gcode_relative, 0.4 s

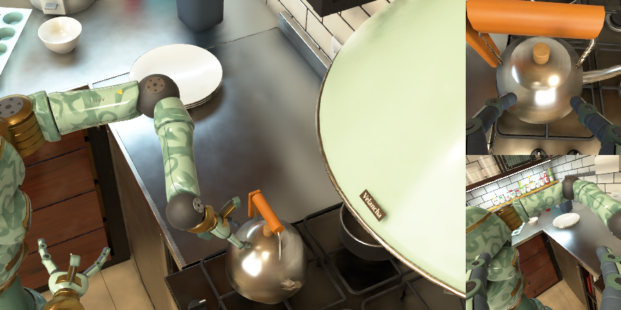R 298 -85 438, -39 91 -16, 91 34 -26, 83, tips 0 -50 96, 0 49 97. L 476 187 205, 46 45 -76, 70 -71 0, 43, tips 0 28 96, 0 -27 97. Camera 761 -631 1376, -23 64 -74, 94 34 -1

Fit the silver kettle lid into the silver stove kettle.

T2 G91 G1 X-28.0 Y-30.7 Z27.1 A-0.2 B-0.1 C-11.2 S57.1
T2 M100 (thumb) 0.0 5.1 0.0
T2 M100 (index) 0.0 -4.9 0.1
